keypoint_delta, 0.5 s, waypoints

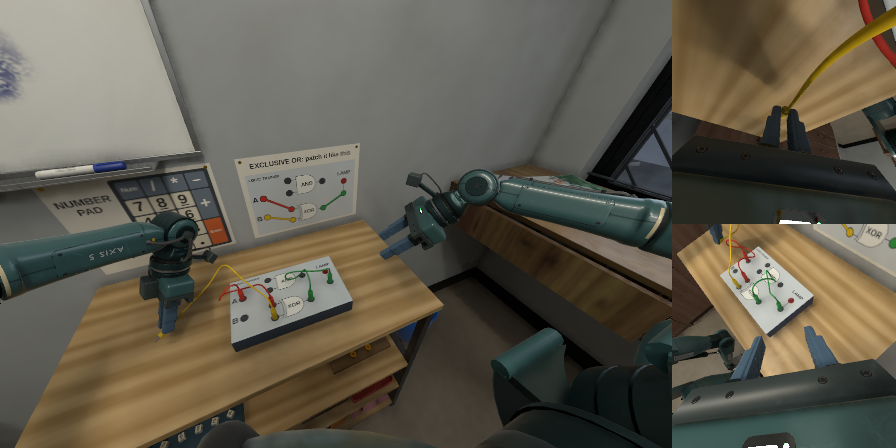R 114 333 389, -70 71 9, 12 -1 99, 56. L -357 445 262, -21 89 -41, 78 -10 -62, 11. Base. Camera 1291, 0 58 81, 100 0 0

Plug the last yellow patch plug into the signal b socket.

R500500500 L509463449585524600605523591 B500500500
